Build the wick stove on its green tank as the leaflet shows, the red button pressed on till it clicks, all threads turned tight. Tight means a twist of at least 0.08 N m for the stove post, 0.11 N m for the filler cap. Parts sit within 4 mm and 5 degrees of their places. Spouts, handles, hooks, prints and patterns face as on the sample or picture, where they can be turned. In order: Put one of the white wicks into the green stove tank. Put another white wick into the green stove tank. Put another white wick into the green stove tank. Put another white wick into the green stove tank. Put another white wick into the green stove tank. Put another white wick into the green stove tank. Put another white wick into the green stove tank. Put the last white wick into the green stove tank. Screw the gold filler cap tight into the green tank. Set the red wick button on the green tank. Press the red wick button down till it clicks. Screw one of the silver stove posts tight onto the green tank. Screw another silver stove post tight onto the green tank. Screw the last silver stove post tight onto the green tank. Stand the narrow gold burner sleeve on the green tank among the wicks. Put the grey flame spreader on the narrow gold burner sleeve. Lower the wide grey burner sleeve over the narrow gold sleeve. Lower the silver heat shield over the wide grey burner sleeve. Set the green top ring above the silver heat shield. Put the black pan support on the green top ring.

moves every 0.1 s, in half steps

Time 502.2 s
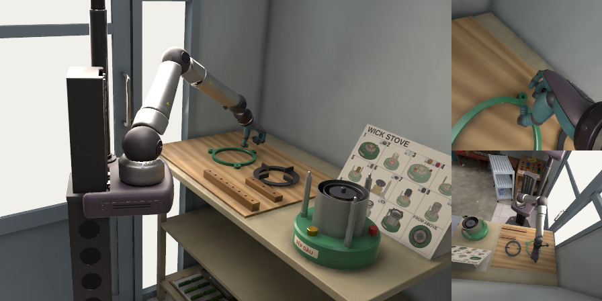C522 R540686728500600500580500560029t516517607i516577607m506544574r490540566l479539560e463588660

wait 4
R499500496
hold
hold
R499500496
hold
hold
hold
R500512498
R500524498500502500500
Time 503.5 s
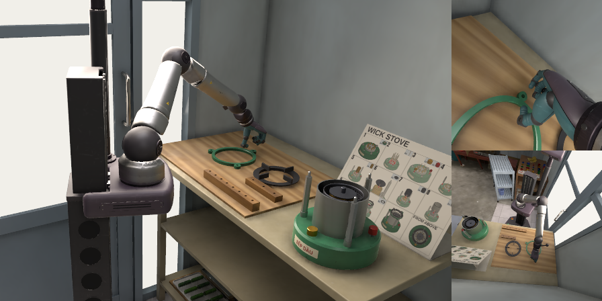C522 R540687727500600500580500560029t516517607i516577607m506544574r490540566l479539560e463587659

R503540496
R503546496
R503542496
R500532498
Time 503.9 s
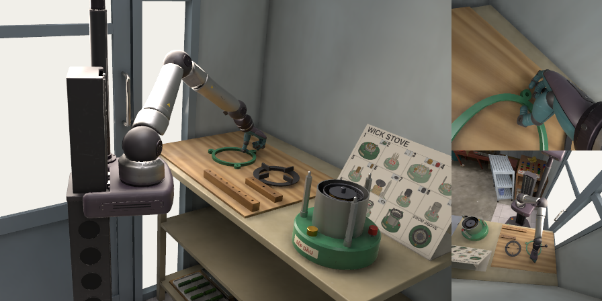C522 R540692727500600500580501559029t516517607i516577607m506544574r490540566l479539560e465591661

R500518498
hold
R498506498500500502500
hold
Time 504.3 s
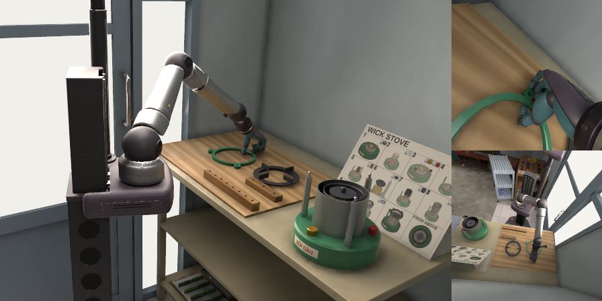C522 R541695727500600500580500559028t516517607i516577607m506544574r490540566l479539560e465592662

Ri500501501
hold
Rt500505500i500496501
hold
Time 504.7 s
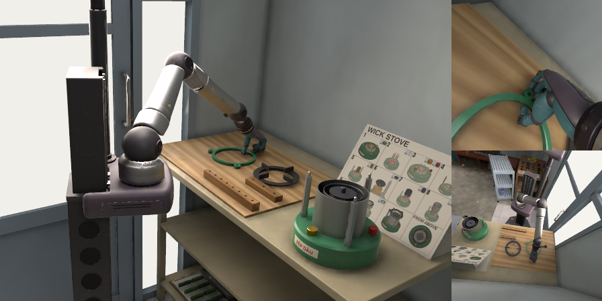C522 R541695727499600500581501559026t516519607i516575607m506544574r490540566l479539560e466592662

Rt501505500i501495501
Rt500499500i500495501
Rt500497500i500495501
Rt500498500i500500501
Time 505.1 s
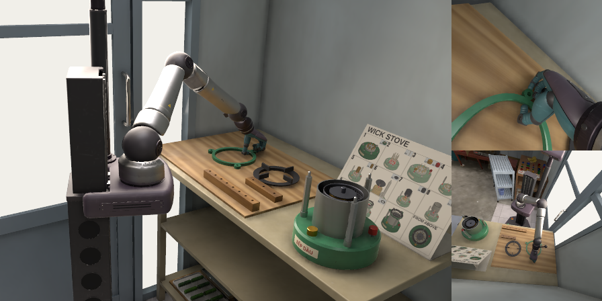C522 R541695727499600500581501559023t516519607i517571607m506544574r490540566l479539560e466592662

Rt500504499i500496499m500500499r500500499l500500499
Rt501510498i502492497m500500497r500500497l501500497
Rt501514496i502488495
Rt501512497i502489496m500500497r500500497
Rt501514496i502487496m500500497r500500497l501500497
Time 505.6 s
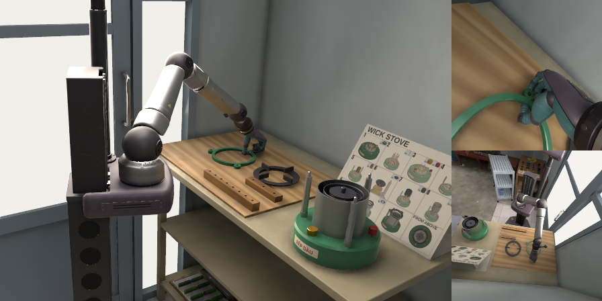C522 R541695727499600500581501559021t516521606i517570606m506544571r490540563l479539557e466592662

Rm500500497
Rm500500497r500500497
Rm500500497r500501497l500500498
hold
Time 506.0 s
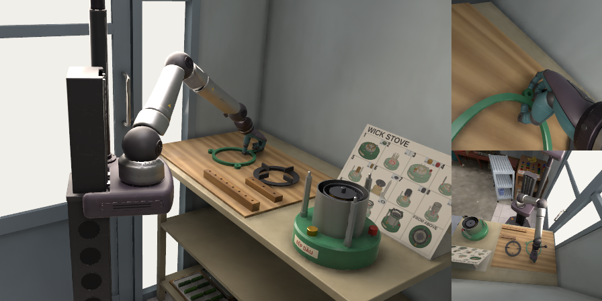C522 R541695727499600500581501559020t516522607i517570607m506544567r490540560l479539554e466592662

Rm500500497r500501497l500501498
Rt501515495i502485494m500500497
Rt502516494i503484493r500501498
R499502496t502517494i503483493m500501498l500501499
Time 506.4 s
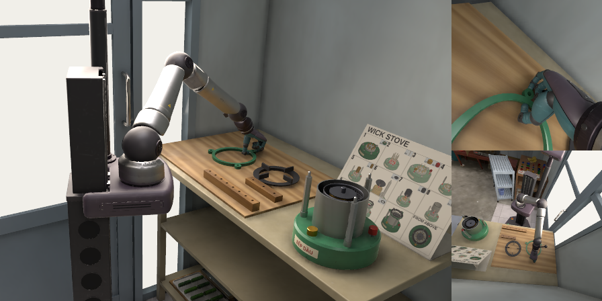C522 R541695727499600500581501559020t516522607i517570607m506544564r490541557l479540552e466592662

R499500496
R498498498r499501499l500501499
R498488498l500501499
R498478498
R498464498
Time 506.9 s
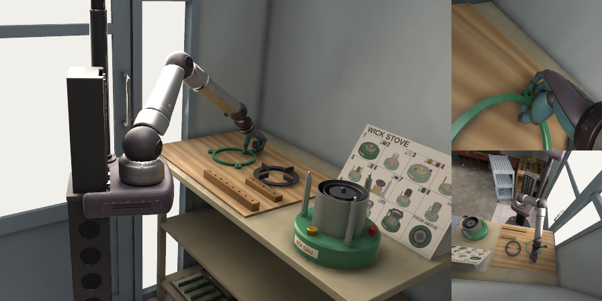C522 R541694727499600499581502559021t516522607i518570607m506545563r490542556l478542551e465591661

R498456498
R498460498
R498470498
R498482498
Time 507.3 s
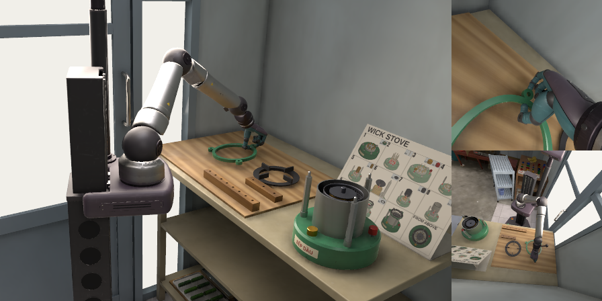C522 R541688727499600500580501559021t516522608i517569607m506545563r490542556l478542551e464588660

R498488498
R498494498
hold
hold
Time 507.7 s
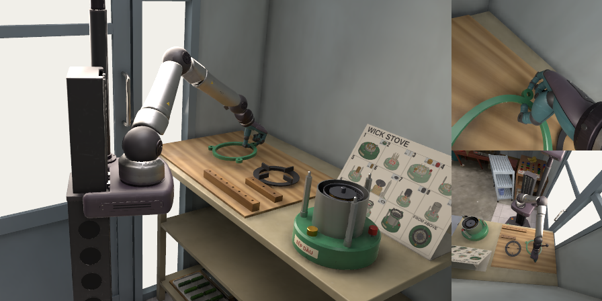C522 R541686727499600500580501559021t516522608i517569607m506545563r490542556l478542551e464588659

R498486498
R499470496e488492498
R504450489e488480488
R509436475498502502500e490468476
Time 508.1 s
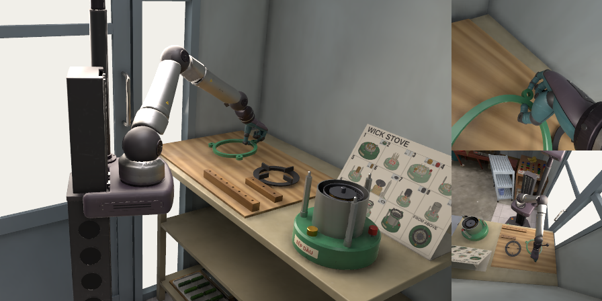C522 R541683727499600500580501559021t516521608i517569607m506545563r490542556l478542551e462586659

R519426453e502454460
R530422430497502504500e510444447
R543424406e521436435
R550432390499500504500e529436426
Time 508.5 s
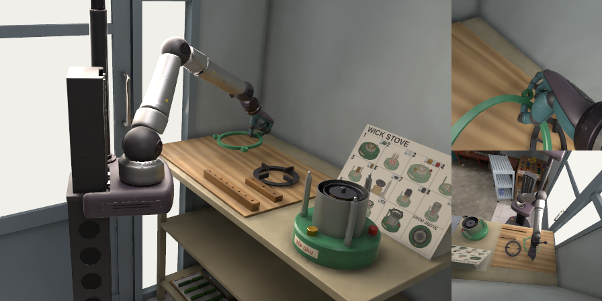C522 R546670716498600499581502558021t516521608i517569607m506545563r490542556l478542551e463578651

R557442377t502518492i502485494r500501500
R558450371
R560456367499502504500
R559458365
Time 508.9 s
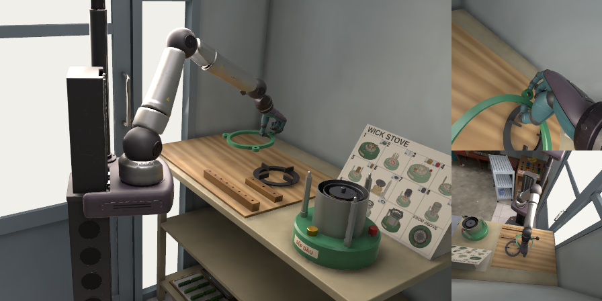C522 R555662696497600499581503558021t516522608i517569607m506545563r490543556l478542551e469569638

R559458365
R559458365
R561458365499502504500
R560460367
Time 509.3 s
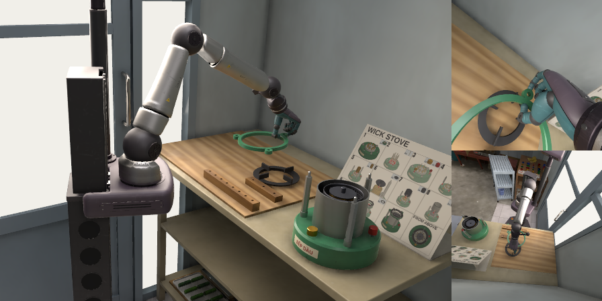C522 R565656675496600499582503557021t516522608i517569607m506545563r490543556l478542551e474563625

R560460367
R561458365e521490445
R559458365e522494449
R561458365500502502500e523496454
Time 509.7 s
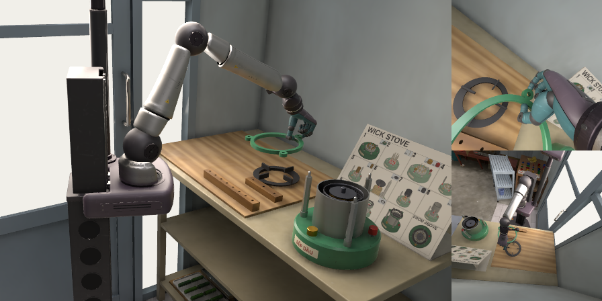C522 R575649654496600499582504557021t516522608i517569607m506545563r490543556l478542551e478561616

R561460365499502504500e529500457
R561460365e532504459
R561460365e536508462
R558460367e540510461
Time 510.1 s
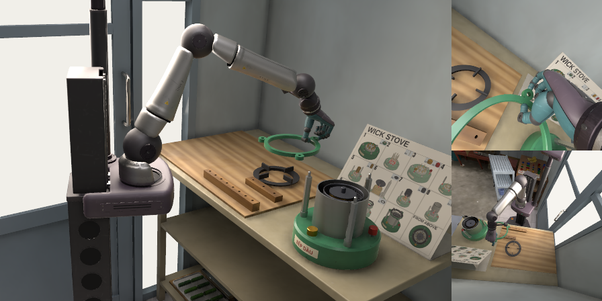C522 R584644636494600499582505556021t516522608i517569607m506545563r490543556l478542551e483561609

R559460365500502502500e544514462
R559458365e548520461
R559460365499502504500e555526460
R561460365e559530457
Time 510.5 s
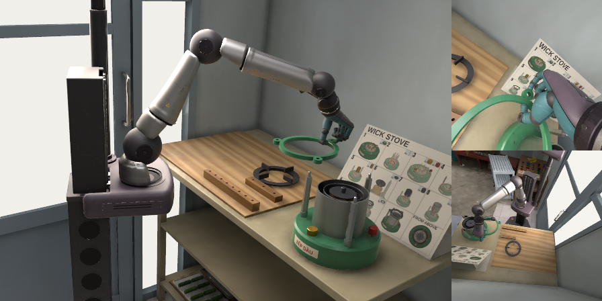C522 R593637615494600500583505556020t516522608i517569607m506545563r490543556l478542551e490564602

R560460367e564536453
R560460367500502502500e567542448
R558466367e570552442
R556474368500502502500e573562437
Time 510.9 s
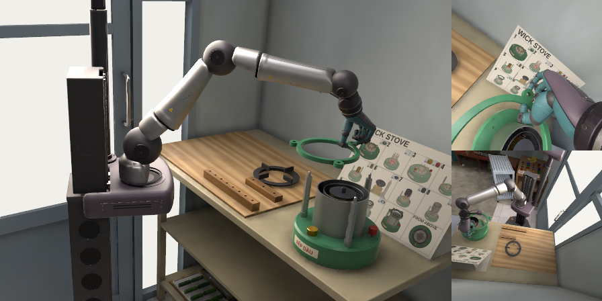C522 R604630591493600500583506555020t516522608i517569607m506545563r490543556l478542551e500570594

R552494378e571566436
R545514393
R534536421500500502500
R522550447
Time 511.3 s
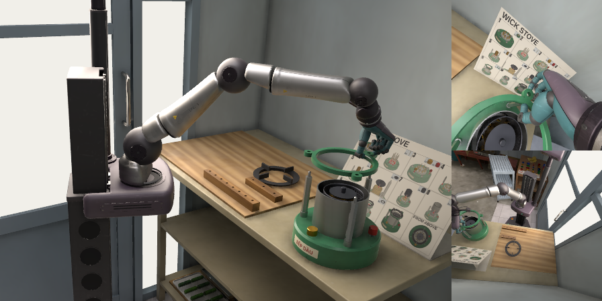C522 R612633575492600500583507555020t516522608i517569607m506545563r490543556l478542551e510579585

R510548471
R504540489
R499524496500502502500
hold
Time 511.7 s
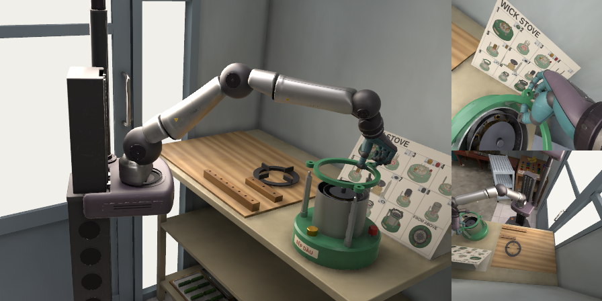C522 R613639572491600500583507555020t516522608i517569607m506545563r490543556l478542551e513582582

hold
R496502499
hold
hold
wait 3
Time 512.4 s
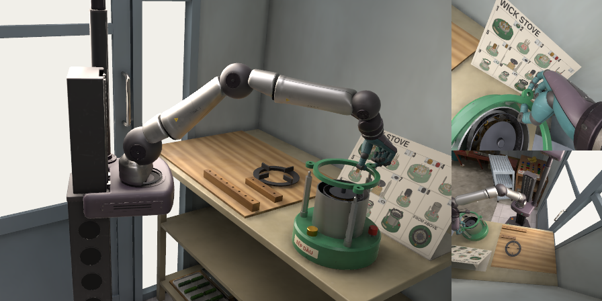C522 R613639572491600500584507554020t516522608i517569607m506545563r490543556l478542551e513583583

R498500502
R497500504
hold
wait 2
Rt502518491i503485495
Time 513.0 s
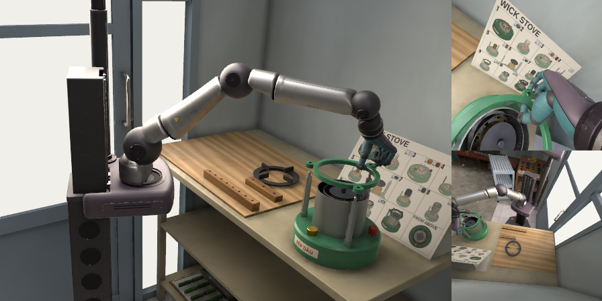C522 R613639573491600500584507554020t516522608i517569607m506545563r490543556l478542551e513582583

hold
R496500499
R496504497
R497510495498504500500
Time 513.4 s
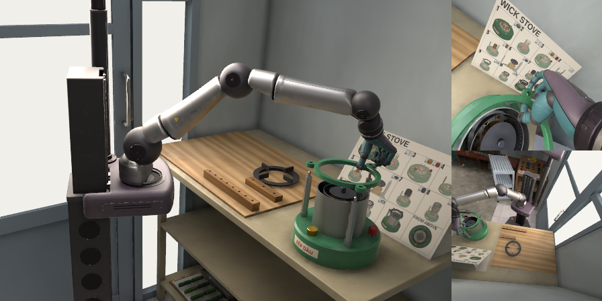C522 R613639573491600500584507554020t516522607i518570608m506545563r490543556l478542551e513582583

R499514494
R499512494498504500500
R499508496
hold
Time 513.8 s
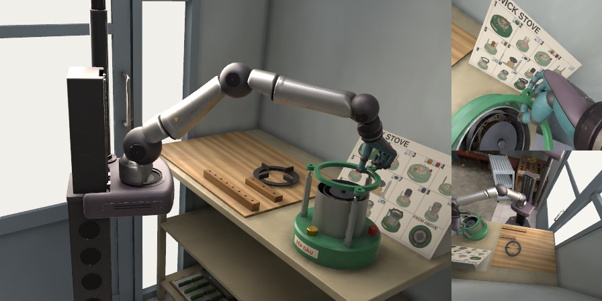C522 R613641572492600500585507553020t516522607i518570608m506545563r490543556l478542551e512582583

hold
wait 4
R496502499502504498500
R496504499505506497500
hold
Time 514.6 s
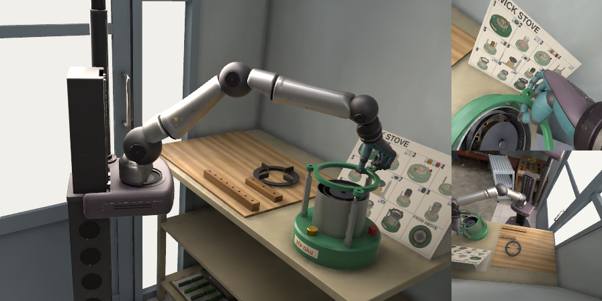C522 R613642572493600501586506551020t516522607i518570608m506545563r490543556l478542551e512582583

R498502500502504498500
hold
hold
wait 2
R496504501
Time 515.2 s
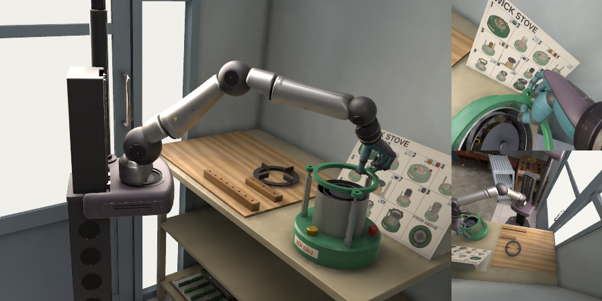C522 R613642572494600503587504550020t516522607i518570608m506545563r490543556l478542551e511581583

R496508501
R496512501
R498514500
R498516500
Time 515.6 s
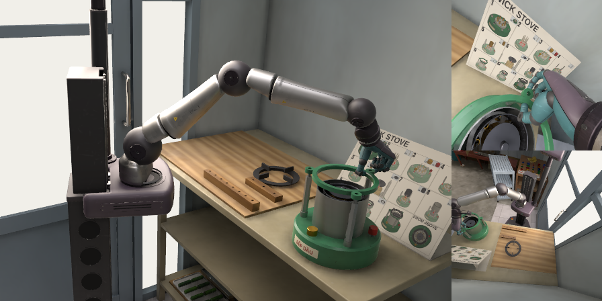C522 R613644572494600502587504550020t516522607i518570608m506545563r490543556l478542551e511581583

R498516500
R498516500
R498516502
R498514502
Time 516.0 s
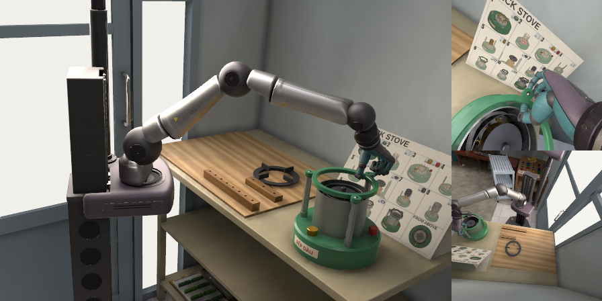C522 R613646572494600503587504550020t516522607i518570608m506545563r490543556l478542551e512582583

R496510501
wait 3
R498500500
Rt503517492i501484494
hold
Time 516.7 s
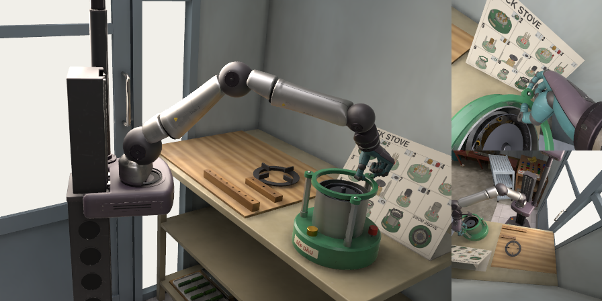C522 R613647572494600503587504550020t516522607i518570608m506545563r490543556l478542551e512582583

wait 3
Rt502512495i502489497
R498498502t500504499i500497500
R498496502t500499500i500501500
R498494502t500496500i500503500
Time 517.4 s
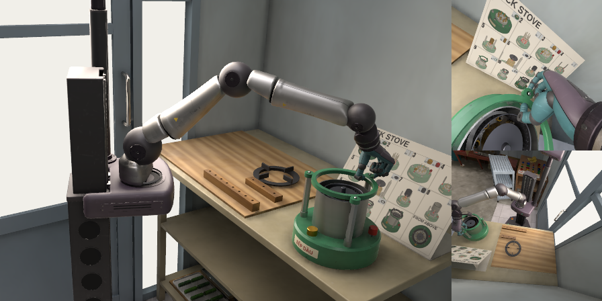C522 R613647572493600502586505550021t517522607i517571608m506545563r490543556l478542551e512582583

R498480502t498495500i499506499m500500501
R498464500t497493500i499507499m500499505r500500503l500499501
R496440499t499497500i499505500m500500506r500498506l501498505
R496426497i500502500m500500506r500499504l500498504
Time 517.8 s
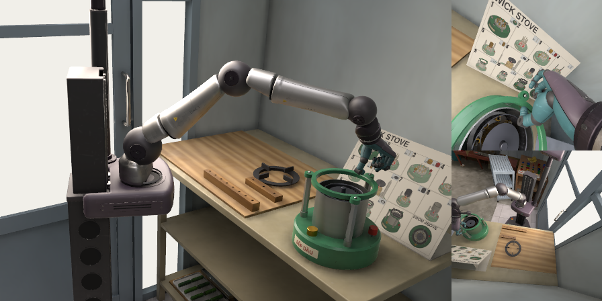C522 R613641572493600502586505550030t515516607i516578608m506544568r490542560l478540553e511581583

R496430499t501501499m500500506r500498506l501499506
R498448500i500499500m500499505
R498470500m500499504r500498503l501500504
R498486500r500500502l500500502
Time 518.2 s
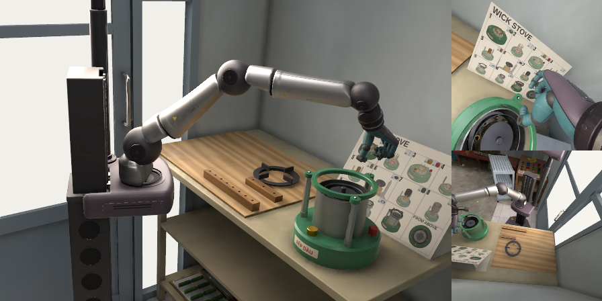C522 R613632572493600502586505550028t516517607i516577608m506543574r490540565l479539558e511580582

hold
Rr500500501
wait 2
Rt500500501i500501502
Rt502496508i499507510
Rt503487515i498517516
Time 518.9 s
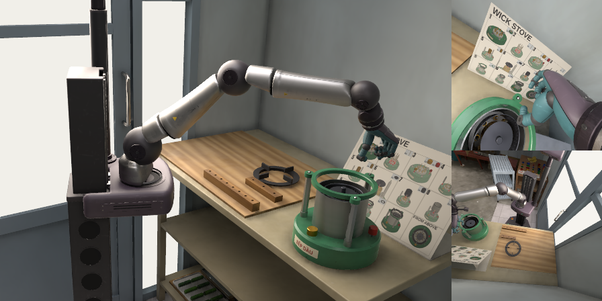C522 R613632572493600502586505550030t516516609i516579611m506543574r490540566l478539559e511580582

Rt499477515i499523513
Rt497477509
Rt498484502i501508501
Rt499493499i501505499
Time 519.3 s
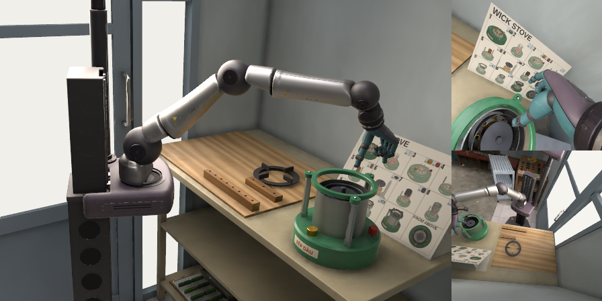C522 R613632572493600502586505550065t516492624i514602624m506543574r490540566l478539559e511580582

Rt500497499
hold
Ri500501500
hold
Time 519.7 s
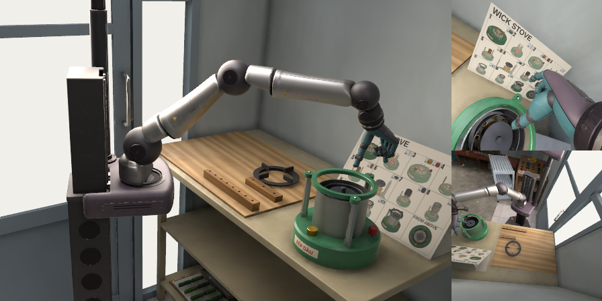C522 R613632572493600502586505550072t515488623i515606623m506543574r490540566l478539559e511580582

hold
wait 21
R495482503500494498500t500514502i500486502
R492464509500486498500t500517502i500482502
R483452525501476496500t500516501i500484501
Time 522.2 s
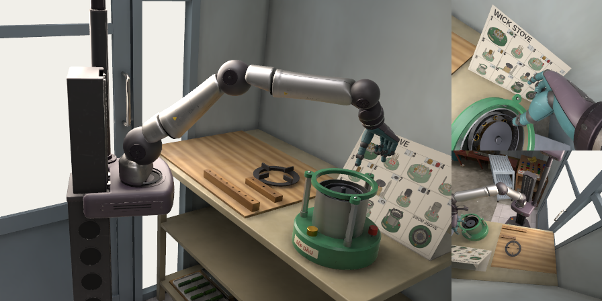C522 R613630572494600502585504552056t515498625i515594625m506543574r490540566l478539559e511580582

R472456548503468496500t500511500i500490500
R457480577503458496500t500504500i500495500
R444506601503450496500t500505500i500496500
R437532616503444496500t500510500i500490500m500500498r500500498l501500499
